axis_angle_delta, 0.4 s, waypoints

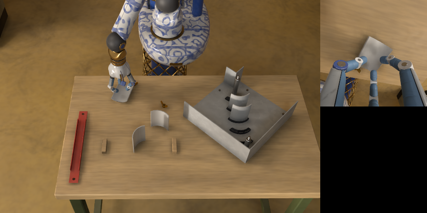R 404 -204 904, 0 0 -100, -29 -96 0, 36, tips 0 -26 146, 23 13 146, -23 13 146. Base. Camera 1484 -68 2141, -62 2 -79, 2 100 1

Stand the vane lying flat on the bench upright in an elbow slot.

position: 0.1 -0.2 -2.5; rotation: 0.02 -0.74 -0.67 0.6; gripper: 3.6; thumb: 0.0 0.0 0.0; index: 0.0 0.0 0.0; middle: 0.0 0.0 0.0
base: 0.0 0.0 0.0
